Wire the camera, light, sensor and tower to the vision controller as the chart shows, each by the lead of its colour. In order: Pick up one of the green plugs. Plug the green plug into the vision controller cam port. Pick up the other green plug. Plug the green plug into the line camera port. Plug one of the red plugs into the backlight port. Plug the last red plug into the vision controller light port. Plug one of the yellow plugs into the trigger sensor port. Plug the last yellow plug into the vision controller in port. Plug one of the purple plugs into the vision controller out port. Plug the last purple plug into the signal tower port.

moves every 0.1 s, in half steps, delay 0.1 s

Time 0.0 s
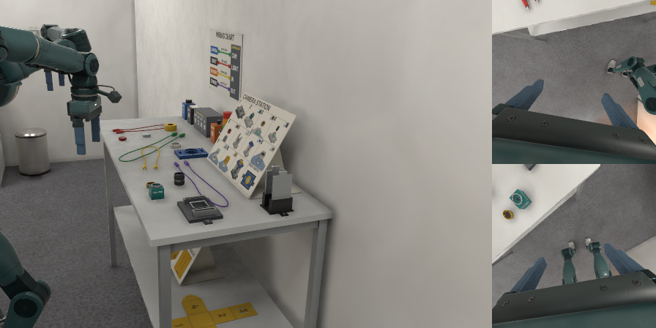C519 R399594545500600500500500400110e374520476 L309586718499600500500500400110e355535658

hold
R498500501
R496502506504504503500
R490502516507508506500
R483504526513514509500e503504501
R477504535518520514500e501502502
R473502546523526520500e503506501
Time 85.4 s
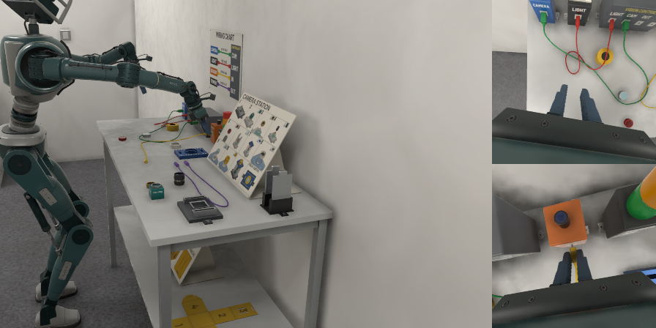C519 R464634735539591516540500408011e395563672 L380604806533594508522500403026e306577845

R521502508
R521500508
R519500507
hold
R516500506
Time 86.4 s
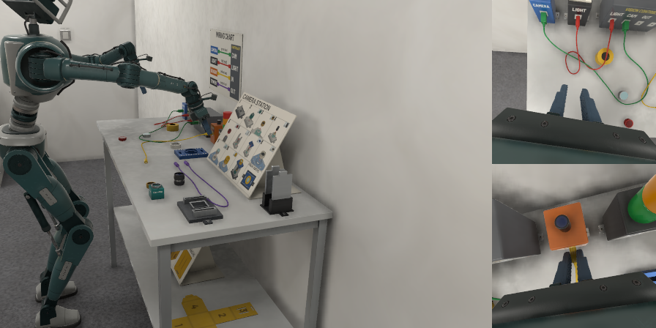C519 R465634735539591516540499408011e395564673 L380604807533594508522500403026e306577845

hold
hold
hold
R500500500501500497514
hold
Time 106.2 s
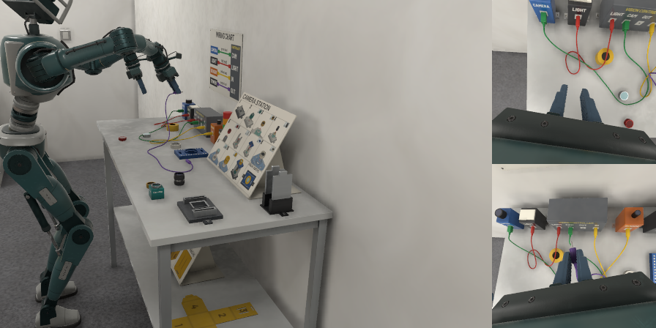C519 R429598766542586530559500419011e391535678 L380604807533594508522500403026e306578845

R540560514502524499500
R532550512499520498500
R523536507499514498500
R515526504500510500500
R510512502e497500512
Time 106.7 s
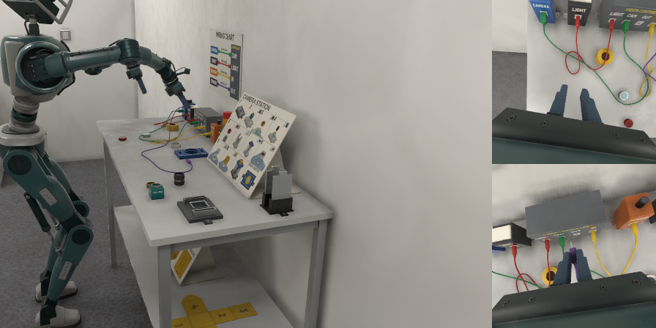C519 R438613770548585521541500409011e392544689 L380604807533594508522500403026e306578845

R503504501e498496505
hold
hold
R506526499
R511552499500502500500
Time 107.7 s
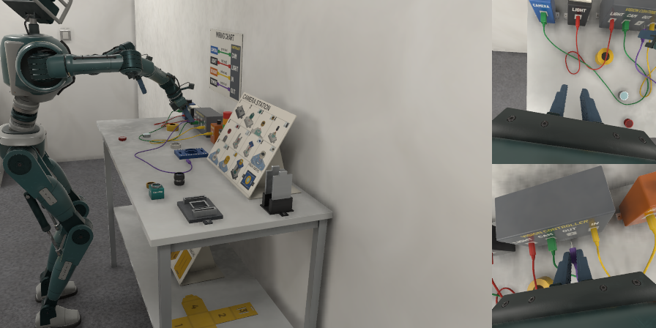C519 R442630770548585520539500408011e392555693 L380604806533594508522500403026e306578845

R516510506
R509504505
hold
hold
hold
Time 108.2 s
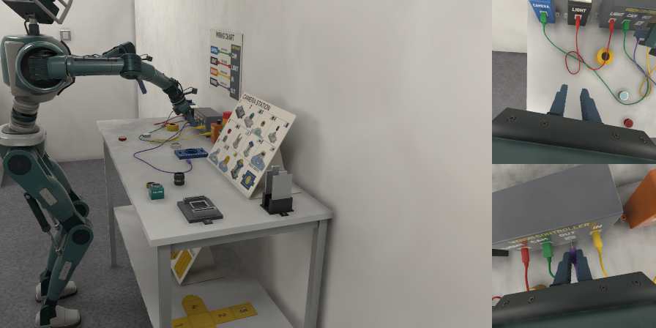C519 R445634771548585520539500408011e391558696 L380604807533594508522500403026e306578845

R503498501
R505498502
R508500503
R509500505
R509500505
R509500505
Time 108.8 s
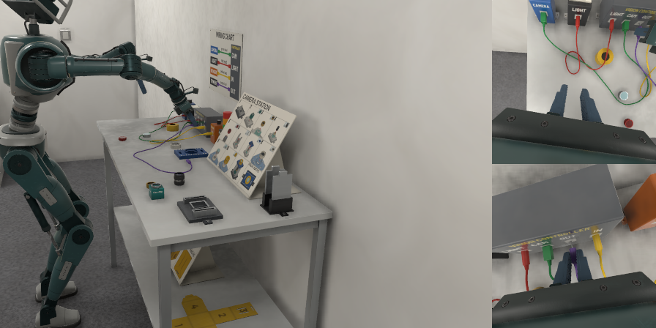C519 R447634771548585520539500408011e391559697 L380604806533594508522500403026e306578845

R511498506
R513496505
R514496507
R516496506
R516496506
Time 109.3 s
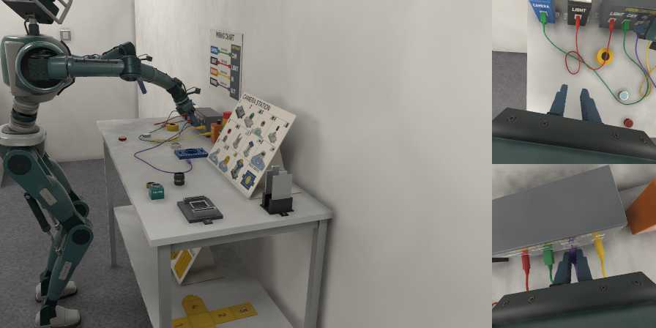C519 R449634772547586519539500408011e390561699 L380604806533594508522500403026e306578845

R519496507
R519498507
hold
R508498503
R504498500
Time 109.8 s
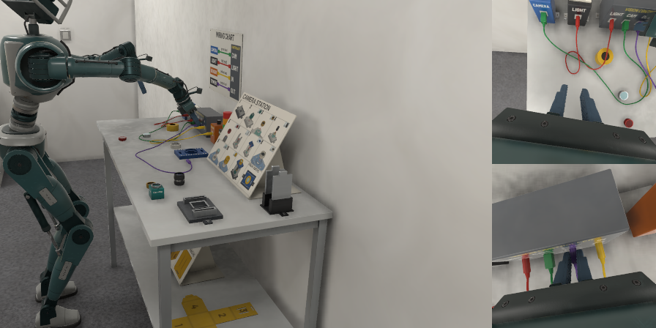C519 R450634773547586519539500408011e390562701 L380604806533594508522500403026e306578845

R500498500503500496500
R497498499
R495496498
hold
hold
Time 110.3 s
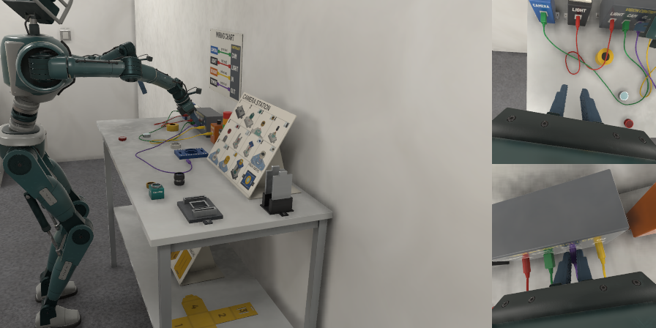C519 R450634773548585520539500408011e390561699 L380604807533594508522500403026e306578845

R497498499
hold
hold
R497498499
hold
R500498500
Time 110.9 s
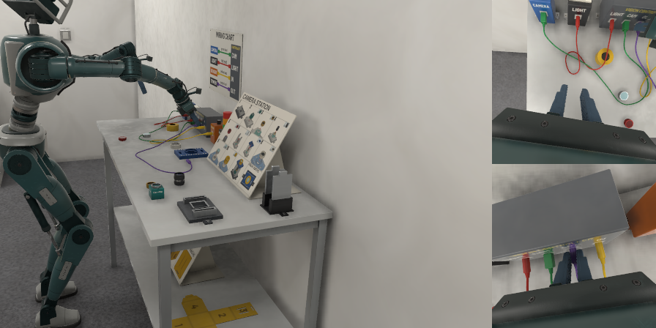C519 R450634773548585520539500408011e390561699 L380604807533594508522500403026e306578845

hold
hold
hold
R500500500500500500514
hold
hold
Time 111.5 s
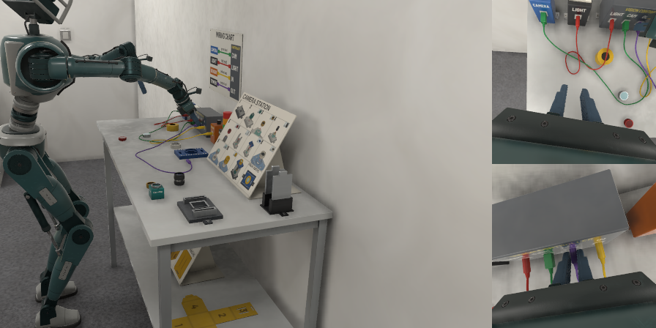C519 R450634773548585520539500408018e390561700 L380604806533594508522500403026e306578845

hold
R496492497
R488470493
R483448482499496498500
R482438462500486500500
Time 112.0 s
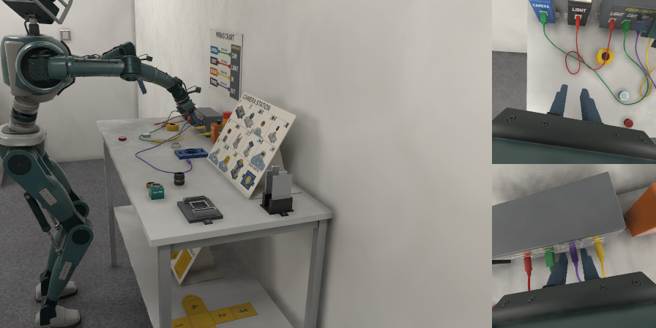C519 R449632772548585520539500408025e391559698 L380604807533594508522500403026e306578845

R489444439498476501500
R499460412498462501500e515464385
R504478396499452503496e507482369
R508488386499448503500e497498367
R507494384498448501500
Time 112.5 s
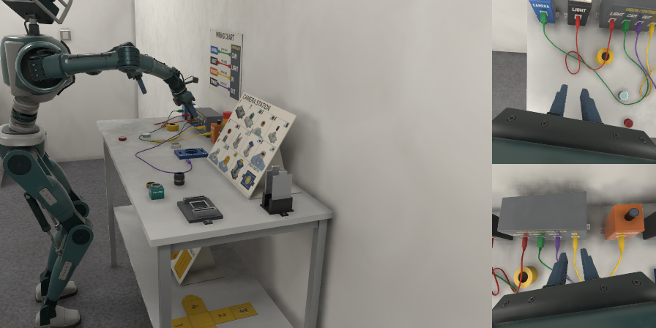C519 R447620754541586531561500421025e395549672 L380604807533594507522500403026e306578845

R506494387498448501500
R506498385496448502500
R507500384496448502500
R507502384496448500500e476524434
R507504382497446499500e477520447
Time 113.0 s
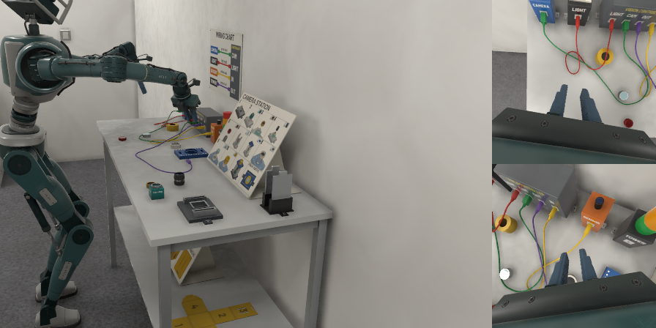C519 R448618724521587544591500458021e389555643 L380604806533594508522500403026e306578845

R505508383497446499500e481518460
R505512383497448499500e487516473
R506514387496450500500
R505518394496452500500
R504524405496456497500
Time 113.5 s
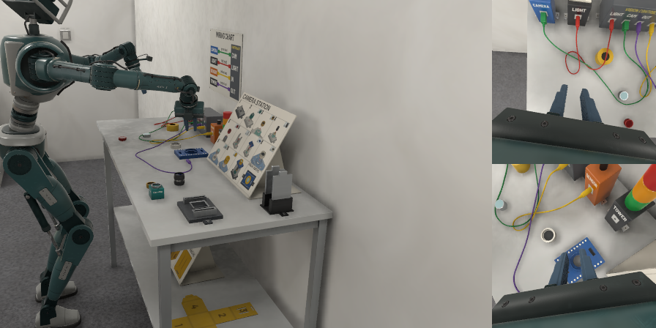C519 R450620692498588547600500504021e385560633 L380604806533594508522500403026e306578845

R504530419496464497500
R504532432497470499500
R503530446497476499500
R505524458497480499500
R503518468497486499500
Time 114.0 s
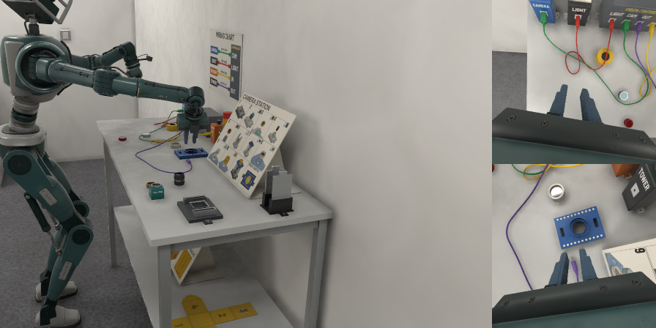C519 R450627672484589543594500535021e386565637 L380604806533594508522500403026e306578845

R501514479499490498500
R499508489
hold
hold
hold
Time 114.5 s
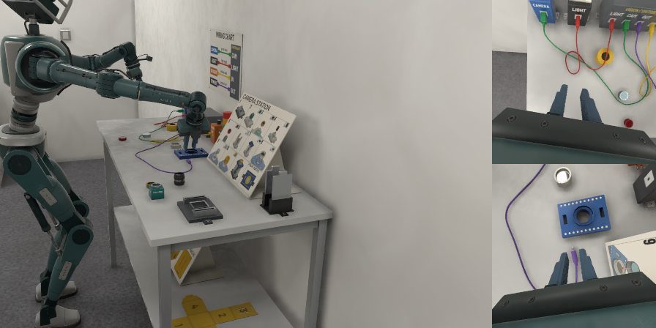C519 R450630667481589541591499543021e387567639 L380604806533594508522500403026e306578845

R497524495
R496548491
R494556492
R496548495
R499536498
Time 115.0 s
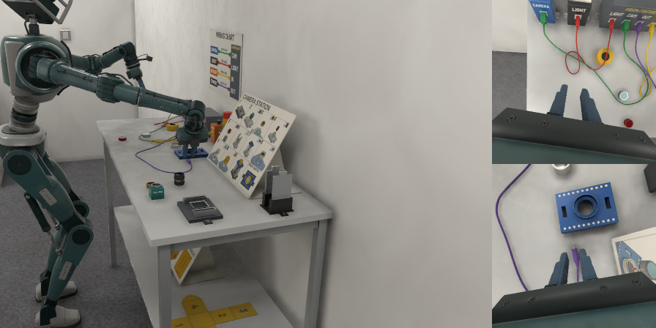C519 R449639665481589541591500542021e387570640 L380604806533594508522500403026e306578845

R500524500
R500512500
hold
hold
R500500500500500500478
hold
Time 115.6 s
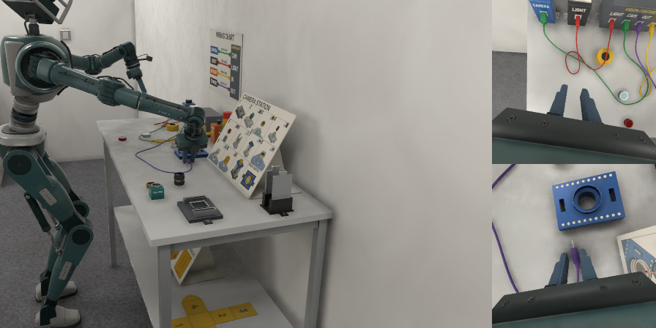C519 R449644665481589541591500542021e388573642 L380604806533594508522500403026e306578845

hold
hold
hold
hold
R501472502500502500500e501476488
R502442504500504500500
